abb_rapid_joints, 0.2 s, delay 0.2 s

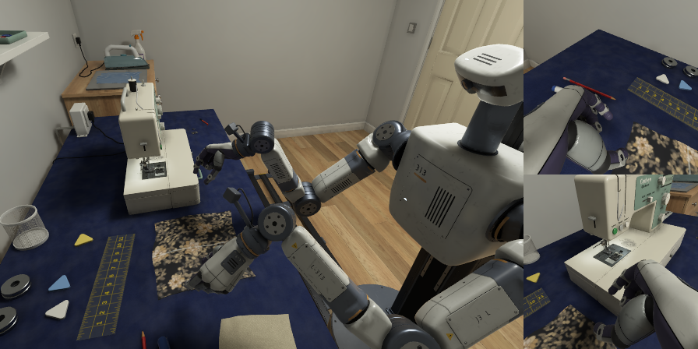R joints 40 13 1 110 -11 -99 68, 645 -341 158, 61 19 -77, 38 -92 8, 29, tips 15 16 124, 15 77 125, 6 43 74, -10 41 66, -21 40 60. L joints 60 5 -48 84 12 -87 109, 703 -32 107, 42 -54 -73, -71 -70 11, 29, tips 15 -16 124, 15 -78 125, 6 -43 74, -10 -40 66, -21 -39 60. Torso joints 505. Base. Camera 720 395 638, -29 -79 -54, -95 31 5
T_ROB_R: MoveAbsJ [40.1,13.0,1.1,110.1,-10.8,-99.1,67.9], vmax, fine, tool0;
T_ROB_R: g_MoveTo 29.1;
T_ROB_R: Set_thumb [15.0,16.3,124.5];
T_ROB_R: Set_index [15.1,77.4,125.2];
T_ROB_R: Set_middle [6.3,43.3,74.3];
T_ROB_R: Set_ring [-10.0,40.6,65.9];
T_ROB_R: Set_little [-21.5,39.5,59.9];
T_ROB_L: MoveAbsJ [60.1,4.8,-48.5,84.0,11.6,-87.2,108.9], vmax, fine, tool0;
T_ROB_L: g_MoveTo 29.2;
T_ROB_L: Set_thumb [15.2,-16.3,124.1];
T_ROB_L: Set_index [15.0,-77.7,125.1];
T_ROB_L: Set_middle [6.3,-43.3,74.3];
T_ROB_L: Set_ring [-9.9,-40.0,66.0];
T_ROB_L: Set_little [-21.3,-39.1,59.8];
Set_torso [504.6];
Set_base [0.0,0.0,0.0];

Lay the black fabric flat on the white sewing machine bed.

T_ROB_R: MoveAbsJ [41.6,12.1,-2.9,94.1,-5.0,-88.5,66.7], vmax, fine, tool0;
T_ROB_R: g_MoveTo 28.7;
T_ROB_R: Set_thumb [15.1,16.1,124.5];
T_ROB_R: Set_index [15.6,77.5,125.3];
T_ROB_R: Set_middle [6.3,43.4,74.9];
T_ROB_R: Set_little [-21.2,39.5,60.0];
T_ROB_L: MoveAbsJ [65.3,-3.1,-58.0,66.5,8.3,-84.4,114.5], vmax, fine, tool0;
T_ROB_L: g_MoveTo 29.5;
T_ROB_L: Set_thumb [15.3,-16.1,124.2];
T_ROB_L: Set_index [15.7,-77.7,124.9];
T_ROB_L: Set_middle [6.3,-43.3,74.9];
T_ROB_L: Set_ring [-10.0,-40.5,66.6];
T_ROB_L: Set_little [-21.0,-39.8,59.4];
